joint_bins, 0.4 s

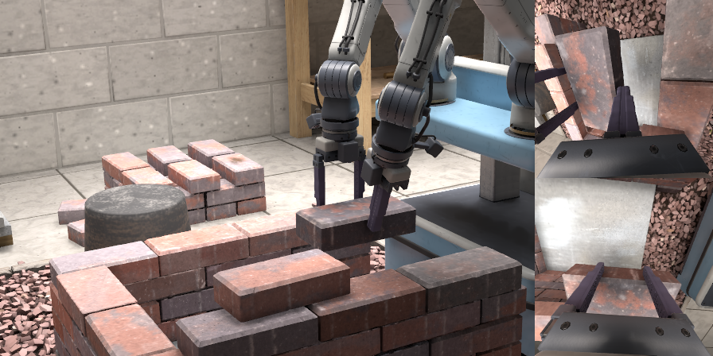R joints -35 40 99 -2 41 -54, 653 71 361, 1 -2 -100, -100 0 -1, 70. L joints 14 34 117 33 40 -41, 652 192 365, 0 -36 -93, 0 93 -36, 0. Torso joints 174. Camera 1441 1455 891, -40 -87 -28, -90 43 -4

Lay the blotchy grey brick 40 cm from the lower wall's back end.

156 123 144 127 118 103 223 96 133 120 138 120 149 4 128
